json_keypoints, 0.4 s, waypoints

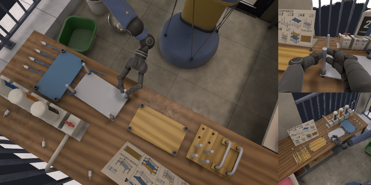R 907 -117 118, 95 6 -30, 6 -100 -2, 6, tips 0 -16 176, 15 12 177, -15 14 178. Base. Camera 1143 88 1112, -25 -14 -96, -48 88 0
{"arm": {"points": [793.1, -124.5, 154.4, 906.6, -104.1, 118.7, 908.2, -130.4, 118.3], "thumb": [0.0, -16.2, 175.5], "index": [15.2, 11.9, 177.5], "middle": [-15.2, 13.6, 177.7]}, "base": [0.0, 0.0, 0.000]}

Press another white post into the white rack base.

{"arm": {"points": [792.7, -124.6, 138.2, 906.5, -107.3, 102.6, 907.6, -127.3, 102.3], "thumb": [0.0, 13.7, 159.1], "index": [15.2, -11.9, 165.9], "middle": [-15.2, -11.6, 165.5]}}
